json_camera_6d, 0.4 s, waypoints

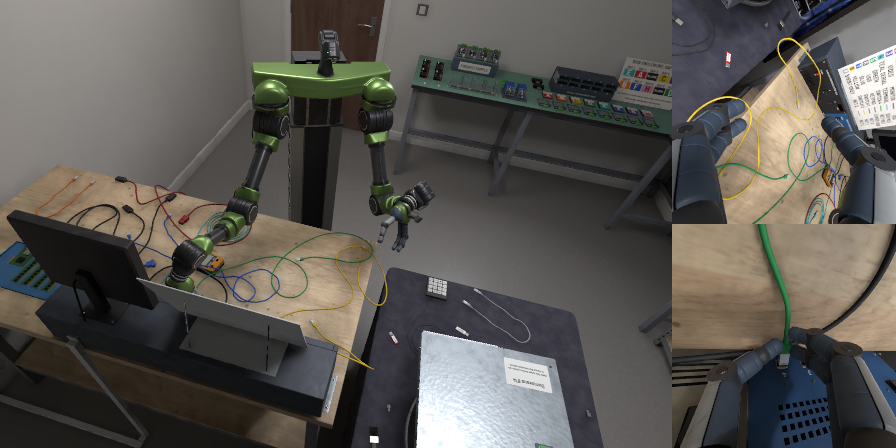R -509 303 1363, 14 87 48, 99 -16 -1, 6, tips 0 -10 143, 12 13 146, -12 13 147. L 190 68 1384, -38 92 -7, -65 -32 -69, 84, tips 0 51 145, 12 -50 147, -12 -50 147. Base. Camera 2107, 8 -70 -70
{"right": {"position": [-0.509, 0.303, 1.363], "rotation": [-0.069, -0.475, 0.877, 0.988, -0.157, -0.008], "gripper": 0.006, "thumb": [0.000, -0.010, 0.143], "index": [0.012, 0.013, 0.146], "middle": [-0.012, 0.013, 0.147]}, "left": {"position": [0.190, 0.068, 1.384], "rotation": [0.660, 0.222, -0.718, -0.647, -0.318, -0.693], "gripper": 0.084, "thumb": [0.000, 0.051, 0.145], "index": [0.012, -0.050, 0.147], "middle": [-0.012, -0.050, 0.147]}, "base": [0.000, 0.000, 0.000]}

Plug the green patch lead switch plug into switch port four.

{"right": {"position": [-0.511, 0.303, 1.367], "rotation": [-0.141, -0.398, 0.907, 0.976, -0.207, 0.061], "gripper": 0.000, "thumb": [0.000, 0.001, 0.138], "index": [0.012, 0.003, 0.142], "middle": [-0.012, -0.001, 0.141]}, "left": {"position": [0.190, 0.068, 1.384], "rotation": [0.660, 0.221, -0.718, -0.647, -0.318, -0.692], "gripper": 0.084, "thumb": [0.000, 0.051, 0.145], "index": [0.012, -0.050, 0.147], "middle": [-0.012, -0.050, 0.147]}, "base": [0.000, 0.000, 0.000]}
